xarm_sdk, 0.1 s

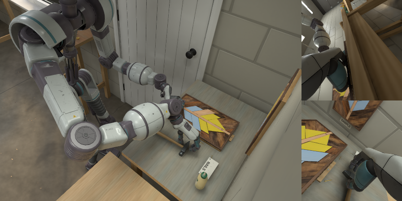R 713 -77 891, 2 -6 -100, 99 -15 3, 41, tips 21 27 153, 34 88 154, 9 89 155. L 612 162 896, 100 -5 -7, 4 98 -19, 0, tips 23 -50 133, 28 -64 135, 9 -56 81. Base. Camera 787 -750 1897, -27 63 -73, 90 43 3
right.set_servo_cartesian([713.1, -76.9, 891.2, 178.1, 3.3, 81.1])
right.set_gripper_position(294)
right.move_thumb(21.3, 26.9, 153.0)
right.move_index(34.0, 88.3, 154.3)
right.move_middle(9.0, 88.6, 154.6)
left.set_servo_cartesian([612.4, 162.0, 896.5, -109.3, 78.2, -111.8])
left.set_gripper_position(0)
left.move_thumb(23.2, -50.1, 132.5)
left.move_index(27.9, -63.8, 135.2)
left.move_middle(8.8, -55.7, 80.7)
base.move(0.0, 0.0, 0.0)

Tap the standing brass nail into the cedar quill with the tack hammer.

right.set_servo_cartesian([713.2, -76.9, 881.3, 178.0, 3.4, 81.2])
right.set_gripper_position(293)
right.move_thumb(21.4, 26.9, 153.0)
right.move_middle(9.1, 88.9, 154.6)
left.set_servo_cartesian([612.6, 162.2, 895.5, -108.3, 78.3, -110.8])
left.move_thumb(24.6, -51.2, 132.5)
left.move_index(29.1, -60.9, 133.4)
left.move_middle(8.8, -55.7, 80.6)
